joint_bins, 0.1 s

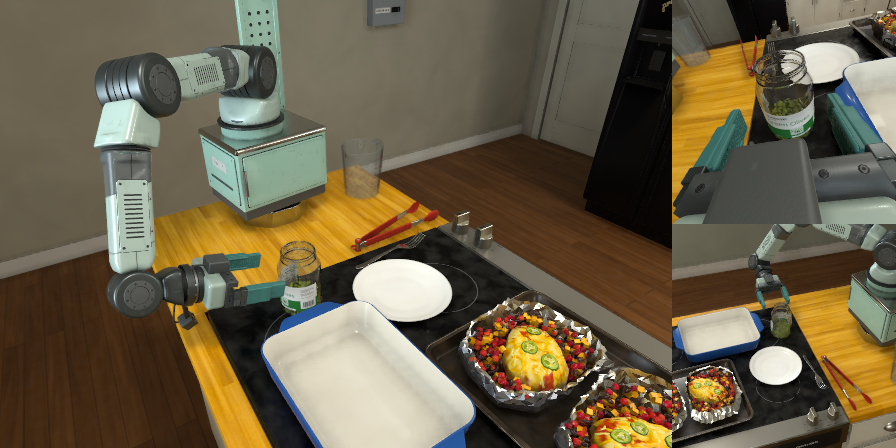R joints 56 76 11 76 36 90 -155, 379 -234 106, 10 96 -26, 99 -10 0, 94. Camera 990 -536 611, -68 52 -52, 62 78 -2

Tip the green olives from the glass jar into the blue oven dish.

128 128 128 128 128 128 128 255
